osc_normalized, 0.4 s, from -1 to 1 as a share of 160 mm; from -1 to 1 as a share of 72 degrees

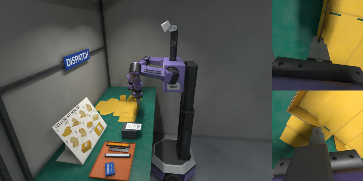R 444 -118 83, -5 1 -100, 63 78 -3, 0. L 364 60 69, 1 0 -100, 100 0 1, 3. Base. Camera 163 1462 797, 14 -91 -38, -99 -14 -3

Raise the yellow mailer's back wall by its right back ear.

[0.320, -0.040, 0.107, 0.024, 0.081, 0.205, 0.89, 0.000, 0.000, 0.000, 0.000, 0.000, 0.000, 0.99, 0.000, 0.000, 0.000]
